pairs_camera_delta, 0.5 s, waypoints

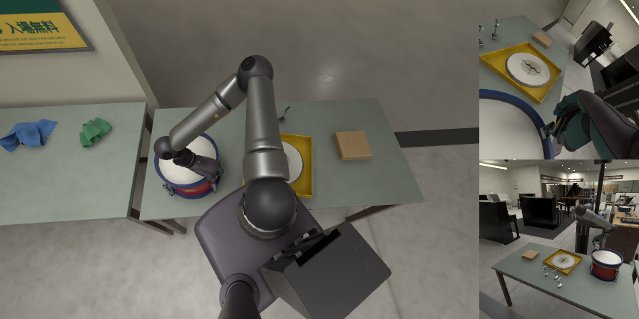R -117 52 855, 0 44 90, 100 9 -5, 24, tips 1 29 122, 24 67 125, 9 68 125, -10 41 62, -22 40 56. Base. Head -33 63. Camera 1020, 0 -45 -90

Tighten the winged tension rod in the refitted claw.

position x=-2 y=-5 z=-17 rotation rx=+0.0 ry=-12.8 rz=-25.7 grip=+18 thumb thumb_x=+16 thumb_y=-11 thumb_z=+2 index index_x=+0 index_y=+7 index_z=+0 middle middle_x=-3 middle_y=+6 middle_z=+0 ring ring_x=+0 ring_y=+0 ring_z=+4 little little_x=+0 little_y=+0 little_z=+2 | base forward=+0 left=+0 turn_left=+0.0
